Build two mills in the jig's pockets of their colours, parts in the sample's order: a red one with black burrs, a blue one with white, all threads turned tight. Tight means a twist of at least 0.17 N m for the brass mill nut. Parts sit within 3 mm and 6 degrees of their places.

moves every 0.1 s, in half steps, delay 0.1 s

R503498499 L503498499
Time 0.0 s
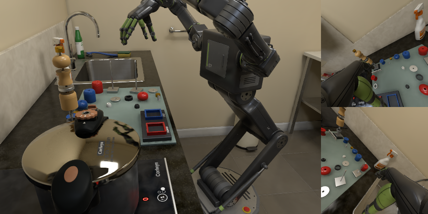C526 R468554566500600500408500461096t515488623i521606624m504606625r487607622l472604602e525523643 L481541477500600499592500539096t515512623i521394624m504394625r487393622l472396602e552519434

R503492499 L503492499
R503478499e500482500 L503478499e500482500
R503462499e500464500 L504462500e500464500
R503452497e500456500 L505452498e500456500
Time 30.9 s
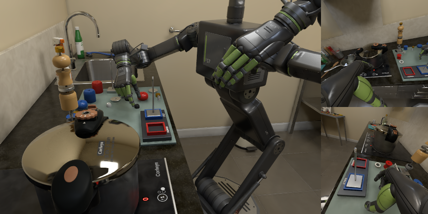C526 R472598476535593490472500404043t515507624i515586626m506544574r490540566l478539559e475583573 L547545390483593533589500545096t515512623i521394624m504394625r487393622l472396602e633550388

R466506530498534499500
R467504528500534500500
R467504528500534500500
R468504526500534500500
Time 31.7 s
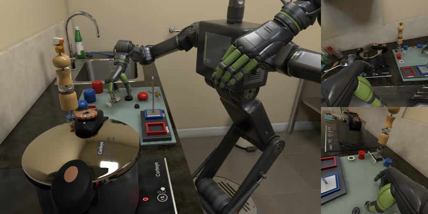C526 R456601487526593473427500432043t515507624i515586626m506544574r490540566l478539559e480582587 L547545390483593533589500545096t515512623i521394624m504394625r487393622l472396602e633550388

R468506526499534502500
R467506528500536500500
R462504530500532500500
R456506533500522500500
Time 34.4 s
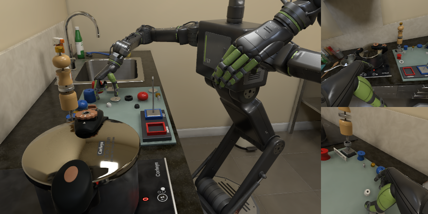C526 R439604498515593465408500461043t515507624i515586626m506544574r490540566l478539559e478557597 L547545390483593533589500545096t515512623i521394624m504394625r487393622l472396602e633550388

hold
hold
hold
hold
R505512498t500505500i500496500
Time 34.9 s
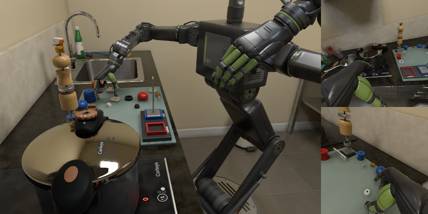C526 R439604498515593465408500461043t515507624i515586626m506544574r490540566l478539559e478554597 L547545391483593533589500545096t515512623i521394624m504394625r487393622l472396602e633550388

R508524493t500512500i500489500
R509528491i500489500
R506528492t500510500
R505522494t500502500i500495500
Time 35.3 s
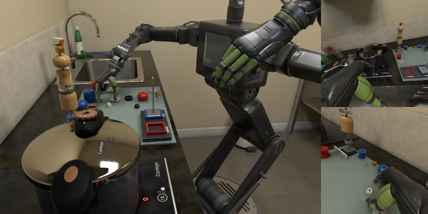C526 R441609497515593465408500461027t515517624i515576626m506544574r490540566l478539559e477556596 L546545390483593533589500545096t515512623i521394624m504394625r487393622l472396602e633550388

R506514497t500502500
R503506499t500499500i500499500
Rt500505499i500494499r500500499
Rt501512498i501488497m500500497r500500497l500500498
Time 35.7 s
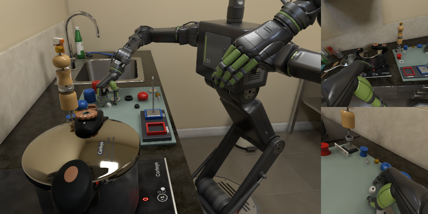C526 R441612496515593465408500461023t515520624i515572626m506544574r490540566l478539559e477557595 L547545390483593533589500545096t515512623i521394624m504394625r487393622l472396602e633550388

Ri501488497l501500497
Rt500498501i500505501m500500501r500500501l500500501
Rt499493501i499509502l500500502
Rt499493501i499508502
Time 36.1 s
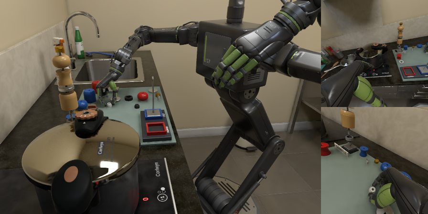C526 R441612495515593465408500461014t516526624i516567625m506543573r490540565l479539558e477557595 L546545390483593533589500545096t515512623i521394624m504394625r487393622l472396602e633550388

Rm500500501
Rt500505500i500496500
Ri500495500
Ri500494500
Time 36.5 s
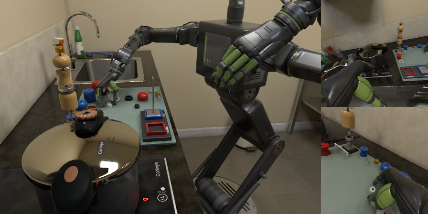C526 R441612496515593465408500461019t515523624i515571626m506543574r490540566l478539559e477557595 L547545390483593533589500545096t515512623i521394624m504394625r487393622l472396602e633550388

Rt500504500i500495500
Rt500503500i500494499
Rt500503500i500493499
Rt500504500i500497500
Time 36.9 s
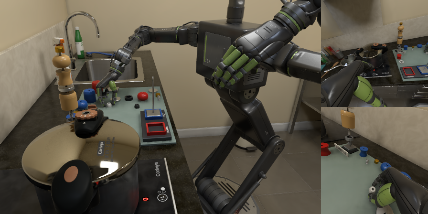C526 R441612496515593465408500461009t515529624i515564625m506543574r490540566l478539559e477557595 L547545390483593533589500545096t515512623i521394624m504394625r487393622l472396602e633550388

Rt500505499i501494499m500500499
Rt501512496i502488496m500500497r500500497l501500498
Rt502517494i503482493
R502496501m500500497r500500497l501500497
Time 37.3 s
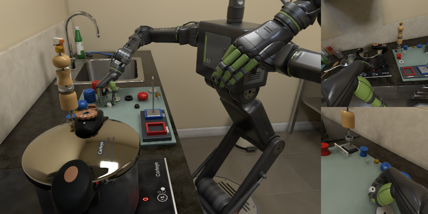C526 R441612496515593465408500461007t515530624i516562626m506543573r490540565l479539559e477557595 L547545390483593533589500545096t515512623i521394624m504394625r487393622l472396602e633550388

R504482502t502518495i503483494m500500497r500500497
R504464500t501518494m500500497r500500497l500500498
R517448493500496500500m500500497r500500497l500500498
R533440484500490500500
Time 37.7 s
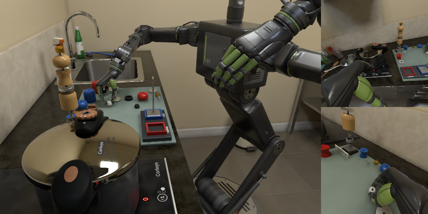C526 R441608495515593465408500461007t515531624i517561625m506544569r490540561l479540556e477556595 L546545390483593533589500545096t515512623i521394624m504394625r487393622l472396602e633550388

R547438475502480501500t503518494m500500497r500501497l500501498
R558440467502470501500
R561440464500468500500t504518495m500500497l500501498e487472482
R564442464500468500500
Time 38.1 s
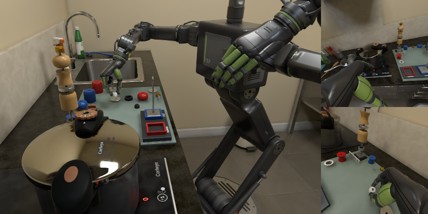C526 R453594489520593469416500446006t514531624i517561625m506544565r490541558l478541553e475550592 L547545390483593533589500545096t515512623i521394624m504394625r487393622l472396602e633550388

R564444464500466500500t504518494m500501498r499501499l500501498
R564446464501466498500
R563446465500468500500
R561446464500468500500t504518494r500501499
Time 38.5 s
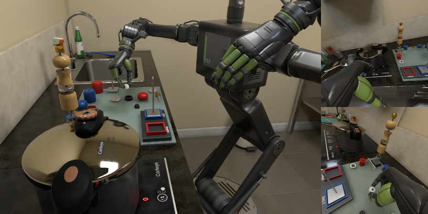C526 R467582480527593475433500426007t515531624i517561625m506545563r490542557l478542551e472545585 L547545390483593533589500545096t515512623i521394624m504394625r487393622l472396602e633550388

R561446464500468500500
R561446464500470500500
R557454469500478500500e491470457
R547460475498488499500
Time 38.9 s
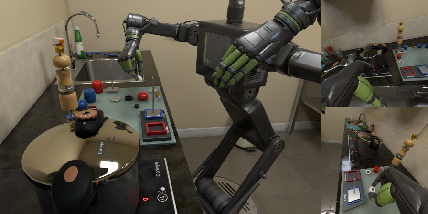C526 R481570472531593482451500413007t515531624i517561625m506545563r490542556l478542551e469540575 L547545390483593533589500545096t515512623i521394624m504394625r487393622l472396602e633550388

R532472485
R522482493
R510490498
hold
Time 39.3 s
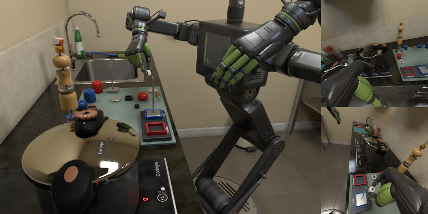C526 R487565468532593483454500411007t516531624i517561625m506545563r490542556l478542551e468537571 L547545390483593533589500545096t515512623i521394624m504394625r487393622l472396602e633550388

hold
hold
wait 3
R512498495504500500500
R520498488508500497500t504518494i501483494r500501500
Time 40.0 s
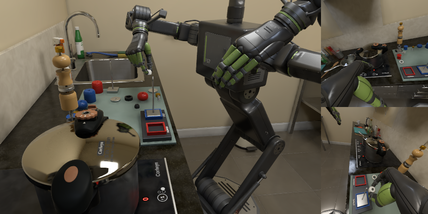C526 R488565468533593483454500411007t516531624i517561625m506545563r490542556l478542551e468536570 L547545390483593533589500545096t515512623i521394624m504394625r487393622l472396602e633550388

R517498489508500497500
R513500493
R507502499
R504502505500500500500
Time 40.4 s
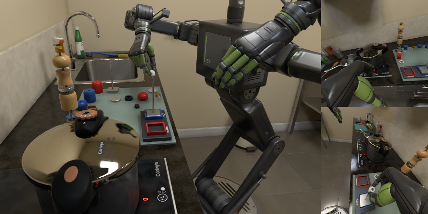C526 R491565465534593488454505411007t517531624i515561625m506545563r490543556l478542551e468535566 L547545390483593533589500545096t515512623i521394624m504394625r487393622l472396602e633550388

R503506504
R501510503
R501512503
R501514503
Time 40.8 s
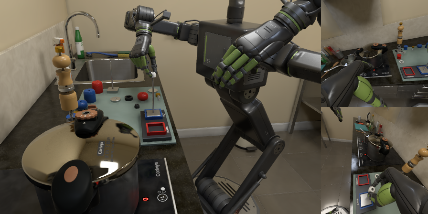C526 R492567465534593488454505411007t518531624i515561625m506545563r490543556l478542551e468536565 L547545390483593533589500545096t515512623i521394624m504394625r487393622l472396602e633550388

R501526503
R501544503t501518494
R503562504
R503576504e496532507
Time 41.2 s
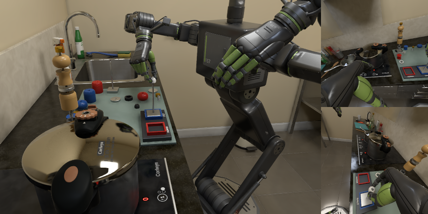C526 R492574465534593488454505411007t517531624i515561625m506545563r490543556l478542551e467539566 L547545390483593533589500545096t515512623i521394624m504394625r487393622l472396602e633550388

R503584504
R503584504
R503578504
R503566504
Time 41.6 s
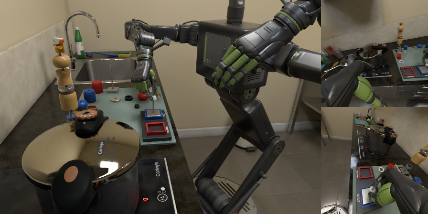C526 R492594465534593488454505411007t517531624i515561625m506545563r490543556l478542551e466550566 L547545390483593533589500545096t515512623i521394624m504394625r487393622l472396602e633550388

R503548504498498499500
R503530504
R503514504500500500500
Rt501517494
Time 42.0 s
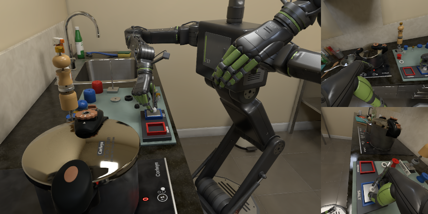C526 R491604465534593488455505411007t516531624i515562625m506545563r490543556l478542551e467555567 L546545390483593533589500545096t515512623i521394624m504394625r487393622l472396602e633550388

R503498504
hold
hold
R501498503
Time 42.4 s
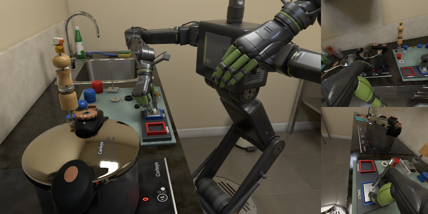C526 R492604465534593488455505411006t515532624i515562625m506545563r490543556l478542551e467555567 L547545390483593533589500545096t515512623i521394624m504394625r487393622l472396602e633550388

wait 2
Lm500501500
Li498500500m500515500r500508501l500501501
Li496500500m500547485r500538496l502520507
Li495500500m501554465r502562471l505552498
Lm502540454r502552451l507561471
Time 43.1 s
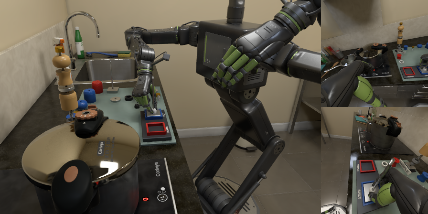C526 R492604465534593488455505411006t515532624i515562625m506545563r490543556l478542551e467555567 L547545390483593533589500545092t515512623i519394624m504416623r487408623l472402605e633550388

Li498500500m502516466r503524452l505539452
Ll502512465
Lm501501495l500500484
hold
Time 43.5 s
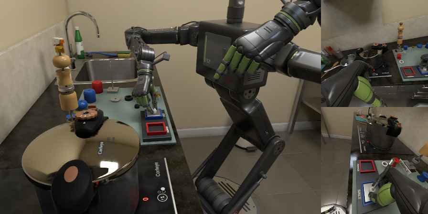C526 R492604465534593488455505411006t515532624i515562625m506545563r490543556l478542551e467555567 L547545390483593533589500545072t515512623i515395624m506456576r490460568l479462565e633550388

Rt501509497i501491497 Lt500489501i500511501m500500499l500499497
R501496503t500501500i500499500
Rt500498500i500502500 Lt500486501i500514501
Rt500496500i500504500 Lt500488500i500513500
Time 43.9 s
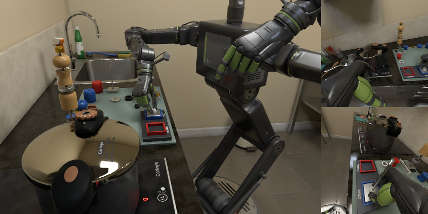C526 R492604465534593488455505411008t515531624i515562626m506545563r490543556l478542551e467555567 L547545390483593533589500545058t515503624i515404625m506456574r490460566l478461560e633550388

Rt500492500i500509500m500500502r500499502l500499501 Lt500487500i500513500
Ri500508500m500497504r500500504l501497503 Lt500497500i500501500
Rt500496500i500504500m500498507r500499504l501498505 Lt500490500i500508500m500500499r500500499l501500499
Rm500499507r500497504 Lt500496500i500504500m499500500l501500500
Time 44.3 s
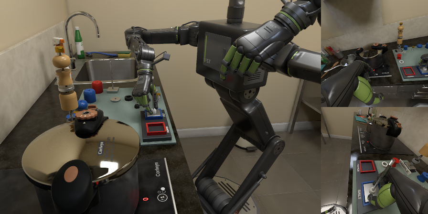C526 R492604465534593488455505411019t515523624i515571626m506543566r490542559l478539553e467555567 L547545390483593533589500545040t515491625i515416625m506456574r490460566l478461560e633550388

Rm500501506r500498504l500500502
Rm500501504r500499505l500500502 Lt500495499i500507499m500501500
Lt501485498i501516498m501500497r500500497l500500498
R501496503l500500502 Lt500501500i500498500m501500500r500500501l500501500
